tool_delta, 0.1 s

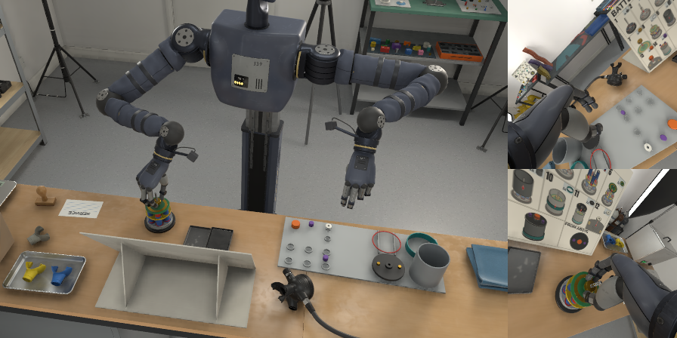R -272 1010 990, 0 100 0, -61 0 -80, 20, tips 14 28 124, 24 62 125, 6 63 126, -10 41 59, -22 40 54. L 290 879 889, 0 100 0, 27 0 96, 31, tips 15 -24 125, 24 -70 126, 6 -70 125, -10 -40 66, -21 -39 59. Base. Camera 1112, 2 66 75, 100 -3 0

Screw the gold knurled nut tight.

R499500501500500449506t501496500i500505500m500504500r500500500l500500500 L501501499500500500499m500500500r500499500l500500500 B500500500
